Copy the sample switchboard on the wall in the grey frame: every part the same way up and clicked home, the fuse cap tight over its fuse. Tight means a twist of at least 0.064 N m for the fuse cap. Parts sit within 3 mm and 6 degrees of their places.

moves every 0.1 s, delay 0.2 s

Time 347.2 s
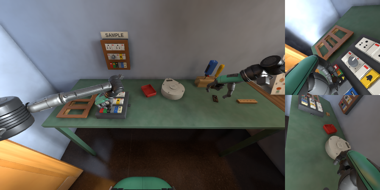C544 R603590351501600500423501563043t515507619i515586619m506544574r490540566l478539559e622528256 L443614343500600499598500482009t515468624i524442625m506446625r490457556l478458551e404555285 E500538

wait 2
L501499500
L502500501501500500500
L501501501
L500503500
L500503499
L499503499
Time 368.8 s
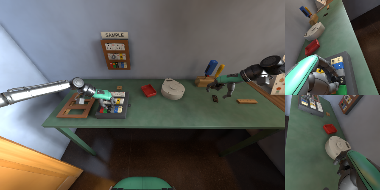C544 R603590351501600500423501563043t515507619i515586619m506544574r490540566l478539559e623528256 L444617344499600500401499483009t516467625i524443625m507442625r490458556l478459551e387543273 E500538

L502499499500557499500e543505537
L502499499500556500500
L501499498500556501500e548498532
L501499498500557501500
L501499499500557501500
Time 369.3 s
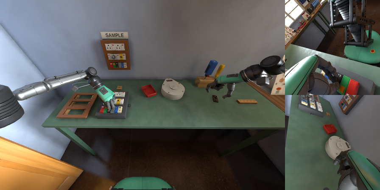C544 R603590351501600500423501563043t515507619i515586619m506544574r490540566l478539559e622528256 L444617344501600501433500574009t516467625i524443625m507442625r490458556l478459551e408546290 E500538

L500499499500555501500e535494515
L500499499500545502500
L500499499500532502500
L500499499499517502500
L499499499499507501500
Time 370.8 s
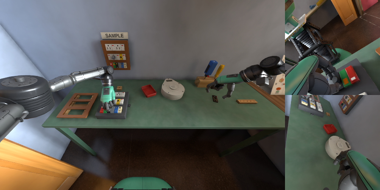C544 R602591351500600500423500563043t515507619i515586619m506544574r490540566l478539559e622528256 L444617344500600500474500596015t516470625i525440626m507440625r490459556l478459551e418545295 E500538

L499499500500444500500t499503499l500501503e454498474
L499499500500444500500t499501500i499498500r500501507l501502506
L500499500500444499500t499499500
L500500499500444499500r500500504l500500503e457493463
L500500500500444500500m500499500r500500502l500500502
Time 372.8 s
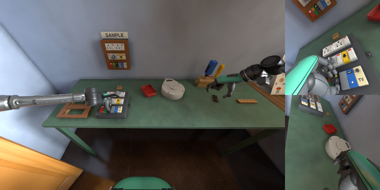C544 R603590351501600500423501563043t515507619i515586619m506544574r490540566l478539559e622528256 L444617344501600500544500410023t515472624i524434626m507434625r490460566l479461559e389538276 E500538

L500500499499444501500e538511530
L501501498498452501500
L501500498499466501500
L500500498499481501500
L500499499499492500500
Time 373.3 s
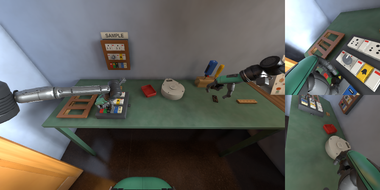C544 R602591351501600500423501563043t515507619i515586619m506544574r490540566l478539559e622528256 L444617344500600501597500476023t515472624i524435626m507434625r490460566l479461559e405544288 E500538

hold
hold
hold
Lt500495500i500506500m500504500
L500500500
Lt500495500i500506499m500505500
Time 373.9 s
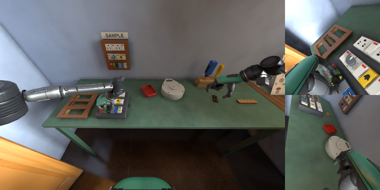C544 R603591351501600500423501563043t515507619i515586619m506544574r490540566l478539559e622528256 L444617344500600500598500483021t515471624i524436626m507435625r490460566l479461559e406544289 E500538

Lt500501500i500506500m500505500
Lt500501500i500506500m500505500
Li500500499m500505500
Lt500498500i499503499m499500500
Lt501492498i499505499m499501499r500500499l500500499
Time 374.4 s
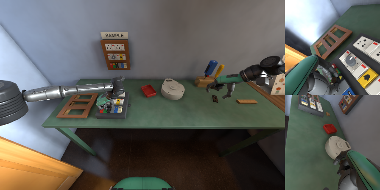C544 R603591351501600500423501563043t515507619i515586619m506544574r490540566l478539559e622528257 L444617344500600500598500483013t515470625i524443626m507442625r490460566l479461559e406544289 E500538

Lt501487497i499508499m499503498r500500497l500500497
Lt501489497i499507498m500504498
L500500500500504500500t501489497i498508497m500505498r500500497l501500497
L500500500500512500500r500500497
L500500500500525500500l500500498e485491492
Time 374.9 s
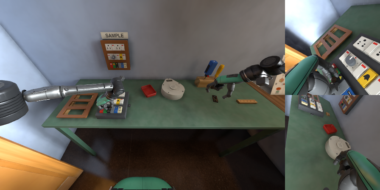C544 R603591351501600500423501563043t515507619i515586619m506544574r490540566l478539559e622528256 L444617344500600500598500481010t515468624i524443626m506442625r490460563l479461556e406544289 E500538

L500500500500541500500r500500497l500500498
L500500500500551500500
L500500500500555499500t501487496i498508497m500505498r500499497l500499498e466489471
L500500500500556499500t501485496i498509497m500506498l500499498
L500500500501556499500r500499498e470490467
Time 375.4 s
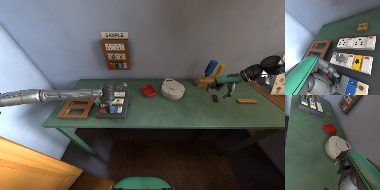C544 R603590351501600500423501563043t515507619i515586619m506544574r490540566l478539559e622528256 L444617344500600499560500420010t515468624i524444626m506443625r490460559l479460553e393539280 E500538

L500500500501553499500r500499498l500499499
L500500500500550499500t502485495l500499499
L500500500500546499500r499499499e492488488
L500500500500539499500
L500500500500533499500
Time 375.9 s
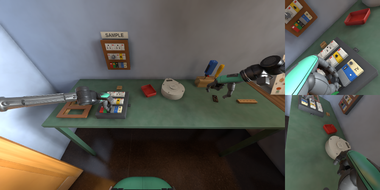C544 R603590351501600500423501563043t515507619i515586619m506544574r490540566l478539559e622528256 L444617344499600499471499404009t514467624i524444626m506442625r490459556l478459551e383534267 E500538

L500500500500530499500r500498499
L500499500500529499500
L501499500500530500500e500517500
L501499500500532499500e502526502
L501499500500533499500e505526505
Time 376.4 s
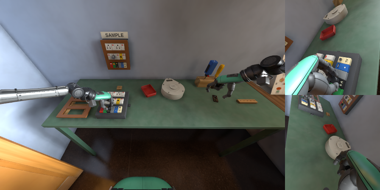C544 R603590351501600500423501563043t515507619i515586619m506544574r490540566l478539559e622528256 L444617344499600499425499434010t515468624i524444626m506443625r490457556l478458551e383534267 E500538

L501499500501540499500
L501499500501549499500
L501499500500555499500
L501499500500557499500e538508537
L501499500500557500500
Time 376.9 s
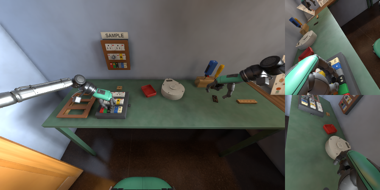C544 R603590351501600500423501563043t515507619i515586619m506544574r490540566l478539559e622528257 L444617344500600500400500506010t515468624i524444626m506443625r490457555l478458551e391545276 E500538

L501499500501556501500
L501499499501556501500e548498531
L500499499500556501500
L500499500500556501500e543494521
L500499500500555502500
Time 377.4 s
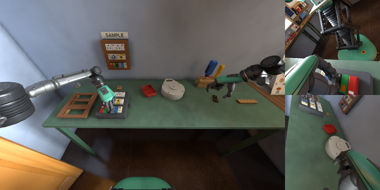C544 R603591351501600500423501563043t515507619i515586619m506544574r490540566l478539559e622528256 L444618344501600500452500588010t515468624i524444626m506443625r490457555l478458551e413546293 E500538

L500499500501545502500
L500499500501530502500t499485495
L500499501501516501500
hold
hold
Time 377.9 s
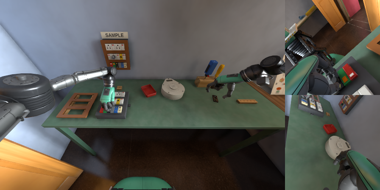C544 R603590351501600500423501563043t515507619i515586619m506544574r490540566l478539559e622528256 L444617344501600500517500599010t516468624i524443626m506444625r490457555l478458551e422544297 E500538

L500498500t498487496i498509497m500504498
L500498500500499501500t499495499i499504499m500502499
L500498501500492501500t500501500i500499500m500499500
L500498501501483502500i500499500
L500498501501467502500t500501500i500498500m500498500e489500496
L500499500500453501500t500502500i499498500m500498500
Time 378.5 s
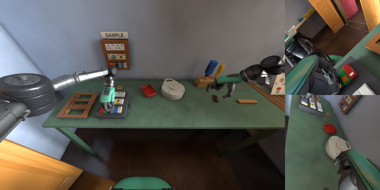C544 R603590351501600500423501563043t515507619i515586619m506544574r490540566l478539559e622528256 L444617344501600499510501600013t516470625i524442627m506442625r490457555l478458551e422545296 E500538

L499500501500445500500t500504500i499496499m500495500r500500501
L498500500500443500500t499505500i499492499m500493500r500501502l500501504e457500480
L498499500500443500500t499503500i500494499r500502506l500501503
L499499500500443500500t499500500i500497500r500501504l501502506
L499500500500443500500t499498500r500502506l501501504e453495464
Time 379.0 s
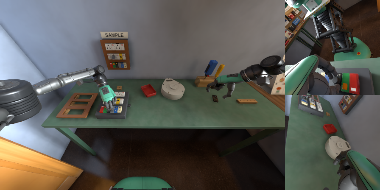C544 R603590351501600500423501563043t515507619i515586619m506544574r490540566l478539559e622528256 L445617344500600500430500571024t516474625i523435626m506436625r490458557l478459553e405545288 E500538

L499499500500443500500i500501500r500501505l500500503
L499500500500443500500t500498500r500502503l500500502
L499500500500446500500r500500502e472486469
L500500499501459500500
L501499499501473500500l501500501
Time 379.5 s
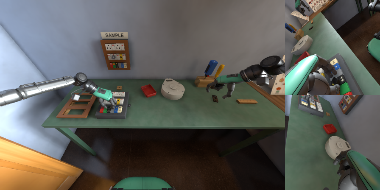C544 R603590351501600500423501563043t515507619i515586619m506544574r490540566l478539559e622528256 L444617344499600499403499477023t515473625i523434626m506434625r490460565l478460558e386541271 E500538

L501500499501486500500
hold
hold
hold
Lt500494500i500506500m500505500
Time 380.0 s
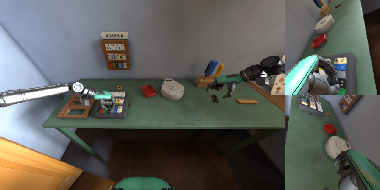C544 R603591351501600500423501563043t515507619i515586619m506544574r490540566l478539559e622528256 L445617344500600500416500446023t515472625i523434626m506434625r490460566l479461559e383539267 E500538

hold
Lt500499500i500506500m500505500
Lt500500499i500506500m500505500
Li500506500m500505500
Li500506500m500505500
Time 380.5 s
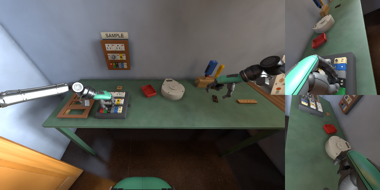C544 R603591351501600500423501563043t515507619i515586619m506544574r490540566l478539559e622528257 L445617344500600500416500446014t515471625i524442626m507441625r490460566l479461559e383539267 E500538

Lt500497499i500502499m500501499
Lt501489497i499504498m499503498r500500499l500500499
Lt502481494i498507496m499506496r500500497l500500497
Lt502477493i498510496m499509496
L500499500500504500500i498511496r500500497l501500497
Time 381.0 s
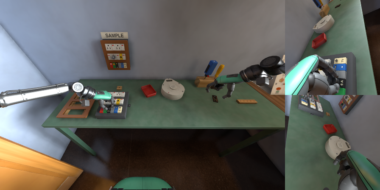C544 R603591351501600500423501563043t515507619i515586619m506544574r490540566l478539559e622528257 L445617344500600500416500446010t515469624i524445625m506443625r490460565l479460558e383539267 E500538

L500499501500511500500m500509496r500500497
L500500501500524500500l501499498
L501500500500540500500r500500497l500500498
L501499500500551499500e525511528
L501499499500555499500t499480493r500499497l500500498
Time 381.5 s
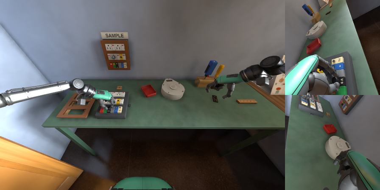C544 R603590351501600500423501563043t515507619i515586619m506544574r490540566l478539559e622528257 L444617344499600500403499476008t517468624i524444626m506444625r490460560l479460554e386542272 E500538

L500499499500555499500
L500500499500555500500t494480493i497512495m500506497l500499498e544504535
L500499499500547500500t492481493r499499498
L500499499500534501500
L499499499500520501500t489481493i496514494m500503498r500499499l500499499
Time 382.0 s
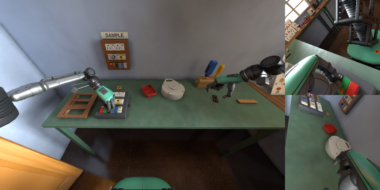C544 R603591351501600500423501563043t515507619i515586619m506544574r490540566l478539559e622528256 L444617344501600500424500564007t523467624i525443626m506447624r490459557l479459552e405545288 E500538

L499499499
Lt487482493i496516494m500501499r500498499
hold
Lt485482492
Lt494491497i499508497
L500498499t501500500i500500499m501500500r500501500
Lt500501500i500499500m500499500
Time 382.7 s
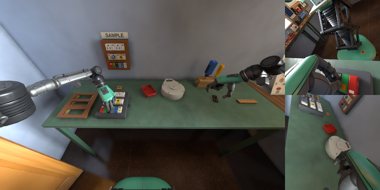C544 R603591351501600500423501563043t515507619i515586619m506544574r490540566l478539559e622528256 L444617344500600500436500577007t524467624i524441626m505448623r490457555l478458551e409546291 E500538

L499498499t499502500i500499500m500498500
L499496499t498502500i499498500m500497500
L499493499t499502500i499498500m500497500
L500491499t496508500i500491499m500487500r500501502l500501503
L501489499t494506500i501493499m500485501r500502506
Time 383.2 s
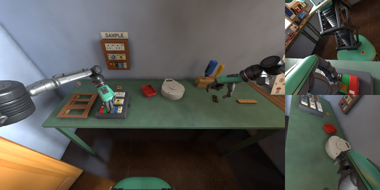C544 R603591351501600500423501563043t515507619i515586619m506544574r490540566l478539559e622528256 L444616344500600500436500577013t524470624i523439626m506445624r490458556l478458551e409545291 E500538

L503489496t494503500m500490501r500501505l501502506
L507492491t495499500l500501504
L508498489r500499504l500500503
L506503492l500500502e496498498
L503507495r500500502
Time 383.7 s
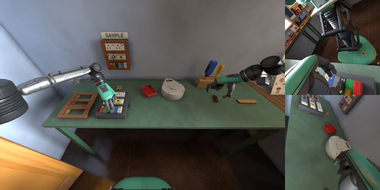C544 R603591351501600500423501563043t515507619i515586619m506544574r490540566l478539559e622528256 L447612341500600500436499577028t516474624i524432625m506432625r490459562l478460557e405543289 E500538

L501509499r500500502
L500508500l501500501
L500506499r500501501
L500506499t499501501m501500501r500501501
Lt498501501
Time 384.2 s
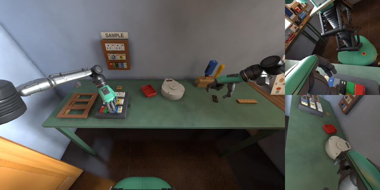C544 R602590351501600500423500563043t515507619i515586619m506544574r490540566l478539559e622528257 L447614340500600501436499577027t516474624i524432625m506432625r490459565l479460559e405544289 E500538

Ll500501501
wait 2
L499502499
L499496499t497502500
L499485500
L500474500t500501500
L500476500t501499500
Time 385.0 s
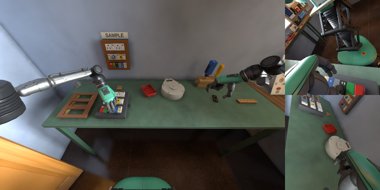C544 R603590351501600500423501563043t515507619i515586619m506544574r490540566l478539559e622528256 L447613340499600500436499577028t514475625i524432625m507432626r490460566l479461560e404543288 E500538

L500484499
L500493499t501499500
hold
hold
hold
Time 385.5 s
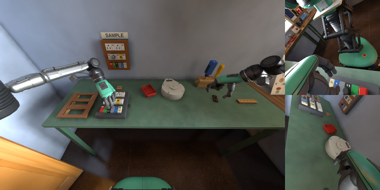C544 R603590351501600500423501563043t515507619i515586619m506544574r490540566l478539559e622528256 L447604340500600500436500577028t515474625i524432625m507432626r490460566l479461560e403540288 E500538

hold
L500500500t500504501i499495502m499504497
Lt500515502i497482503m498517486
Lt500528500i497471500m499524468
Lt500531498i494471497m501518459
Lt500523497i494481496m501507466
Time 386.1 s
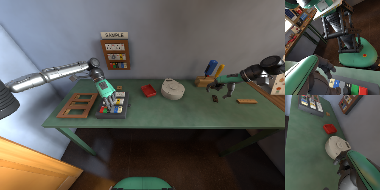C544 R603590351501600500423501563043t515507619i515586619m506544574r490540566l478539559e622528256 L447605340500600500436500577042t515489626i522414628m505449609r490460566l479461560e403540288 E500538

Lt500512497m501502484
Lm500501494
Lm500500497
hold
hold
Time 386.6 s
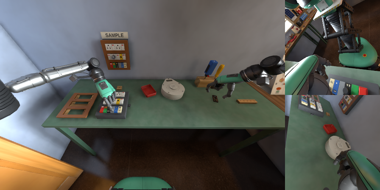C544 R603590351501600500423501563043t515507619i515586619m506544574r490540566l478539559e622528256 L447605340500600500436500577070t515512623i516396624m506457575r490460566l479461560e403540288 E500538

hold
Rt500498501i500502502
Rt501494503i500508504
Rt501487505i500513505
Rt499485503i500515502
Rt500489501i501509500
Rt501494500i501504499
Rt500497500
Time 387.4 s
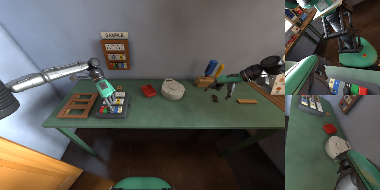C544 R603590351501600500423501563068t515491623i515604624m506544574r490540566l478539559e622528256 L447605340500600500436500577071t515512623i516396624m506457574r490460566l479461560e403540288 E500538

Rt499498500i500501500
hold
hold
hold
B501499503
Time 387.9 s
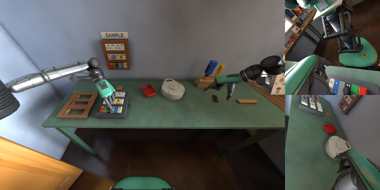C544 R603590351501600500423501563072t515488623i515606624m506544574r490540566l478539559e622528256 L447605340500600500436500577071t515512623i516396624m506457574r490460566l479461560e403540288 E500538

B506498512
B513496526
B521493539
B527491550
B532490559
B536489566
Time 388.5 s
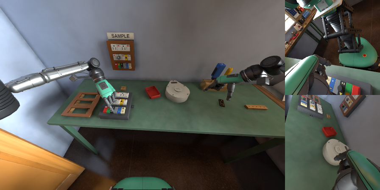C544 R603590351501600500423500563072t515488623i515605624m506544574r490540566l478539559e622528261 L447604340500600500436500577071t515512623i516396624m506457574r490460566l479461560e403540288 E500538

B538489570
B538489572
B537489570
B535489564
B530491556
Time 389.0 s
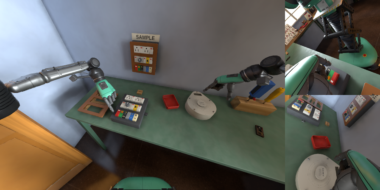C544 R602590351500600500423501563072t515488623i515605624m506544574r490540566l478539559e622528261 L447605340500600500436500577071t515512623i516396624m506457574r490460566l479461560e402540287 E500538

B524492546
B518494534
B511496520
hold
hold
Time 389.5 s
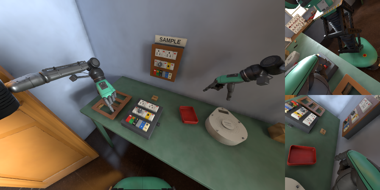C544 R603591351501600499423501563072t515488623i515605624m506544574r490540566l478539559e622527257 L447605340500600500436500577071t515512623i516396624m506457574r490460566l479461560e403540287 E500538

hold
hold
hold
hold
hold
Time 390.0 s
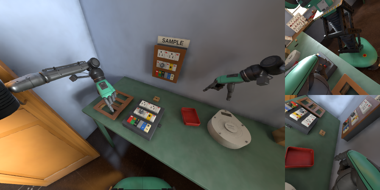C544 R603590351501600500423501563072t515488623i515605624m506544574r490540566l478539559e622528257 L447605340500600500436500577071t515512623i516396624m506457574r490460566l479461560e403540288 E500538

hold
hold
hold
hold
hold
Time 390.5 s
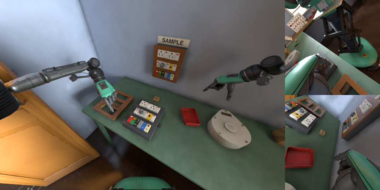C544 R603590351501600500423501563072t515488623i515605624m506544574r490540566l478539559e622528256 L447605340500600500436500577071t515512623i516396624m506457574r490460566l479461560e403540288 E500538

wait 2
R496499500500501500500t500507501i500497501 L499500502500497500500t500493502i499504501
R490500500500503500500i500496501 L497500505499493501500i499505501
R476500500499507501500t500506501i500496501 L492499513498482502500i499502501
R461500500498512501500t500503501i500497501 L487499521497471503500t500492502i500502501m500500499r500500499l500499499
R448499501498516502500t500501500i500497500e500500499 L482500527496462503500t500499500i500497499m500499500r499500500l500499500
R440499501499519502500e499501503 L480501531494457502500t500497500i500501500m500499500e498500498
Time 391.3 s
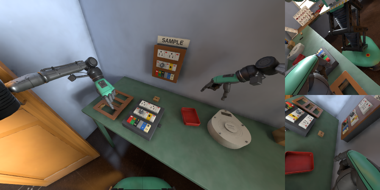C544 R593591351499600498429501571062t515495624i515601625m506544574r490540566l478539559e622527256 L444604345497600497419500559060t515504625i515401626m506457574r490460566l479461560e403541288 E500538

R437499501499520503500 L478500533494454502500t500490501i500508502m500500498r500500498l500500498
R436499501499520503500 L478498534494454501500t501480501i501517502m500500497r500500497
R436501500498520504500e489492523 L478501532494454500500t500504499i500495498m500501501r500500501l500501500
R436500501499520504500 L477501533494454499500t500503499i500496499m500500501r500500501l501500501
R437499501500521504500 L477502533494453498500t500514498i500487497m500500502r500500502l501500502e493499495
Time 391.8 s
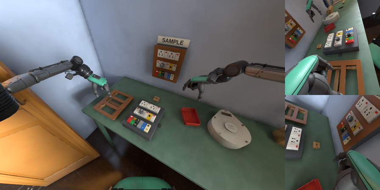C544 R560590351493600496457501590060t515496624i515598625m506544574r490540566l478539559e619525262 L433604361503599484402500482040t515490626i515414628m506456572r490460564l478461558e402542287 E500538

R437499501500521504500 L477504533495454497500t500508499e494499495
R436499501500520504500 L479513529496459497500e496504494
R436500501500520504500 L482522524497465497500e498509496
R436500501501520504500 L488521516499476497500e498508497
R437502501501521504500 L494514509500486499500
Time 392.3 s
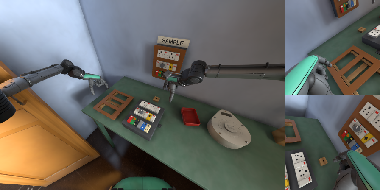C544 R526591351485599498491501600060t515496624i515598625m506544574r490540566l478539559e604519281 L422610376521596484441499419061t515505624i515402625m506456574r490460566l479461560e400544285 E500538

R437510500501521504500 L498507503
R437520499502520504500
R436531499502519504500e433522528
R437538500502519504500e429527521
R443538500503518504500e431532513
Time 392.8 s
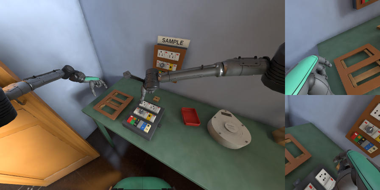C544 R492599351479598505527501596060t515496624i515598625m506544574r490540566l478539559e573525299 L421614378524596487452500412061t515505624i515401625m506456574r490460566l479461560e400546285 E500538

R453534499502515503500e441531505
R470522499502510502500e461520500
R486511500501505501500
R496504500
hold
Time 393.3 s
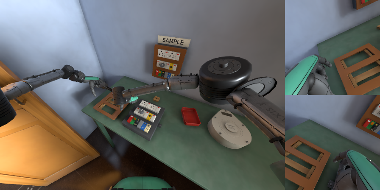C544 R471613351476596512548500588060t515496624i515598625m506544574r490540566l478539559e548537301 L421613378524596487452500412061t515505624i515401625m506456574r490460566l479461560e400545285 E500538

hold
hold
R500506502 L499507500500500499500
R500513503501500500500 L498516501
R499520503 L498526501
R499524503 L499530501
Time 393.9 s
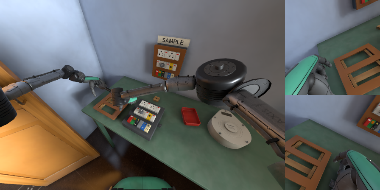C544 R471615351476596513548500588060t515496624i515598625m506544574r490540566l478539559e547539301 L420615378524596487452500412061t515505624i515401625m506456574r490460566l479461560e402548286 E500538

R499523501e500523496 L500529500500500499500
R500518500e502525496 L500524500
R499512501501501501500e500519496 L502515499
R496506502e497513497 L504507498
R494502503e496509497 L505501497
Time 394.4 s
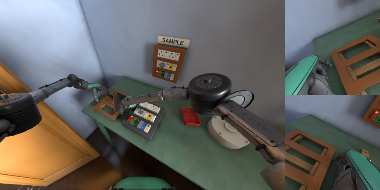C544 R471626352476596513548500588060t515496624i515598625m506544574r490540566l478539559e545549299 L420629379525596486452500412061t515505624i515401625m506456574r490460566l479461560e412556289 E500538

R493500502e496508498 L505501496
R495500502e496507498 L505499497
R496499502e498507498 L504499497
R497498502t502499501e500506498 L504498498
R498497500i501500501e501506499 L503497499t503500500i501500501
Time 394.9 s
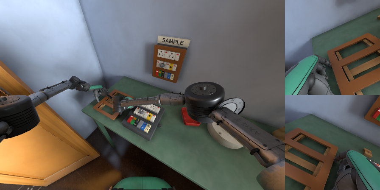C544 R468627354476596514549500587060t513496624i514598625m506544574r490540566l478539559e544553298 L422630377525596487452500412061t513505624i514401625m506456574r490460566l479461560e407555287 E500538

R499493500t504499501e502504499 L503494499t504500500
R498489500i502500501e503501500 L503490499t505500501i502501501
R498477500 L503478499t506500500
R499466500t503504501i502495501m500500499r500500499 L503467498
R501460499t503511502i502489502m500500497r500500497l501501498 L505459497500501500500t504497501i502502501e482474493
